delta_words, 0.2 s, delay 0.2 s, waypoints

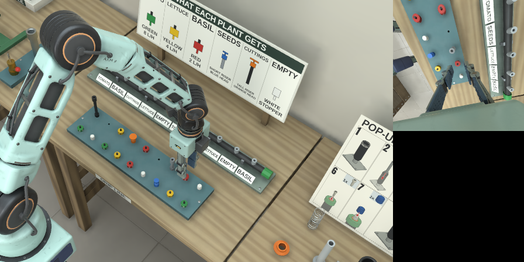R 42 1216 751, 0 100 -1, 61 0 79, 33. Base. Camera 1290, 5 81 58, 100 -6 0

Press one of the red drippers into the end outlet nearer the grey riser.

R left 2 down 30 near 2 tipaway 0 B500500500
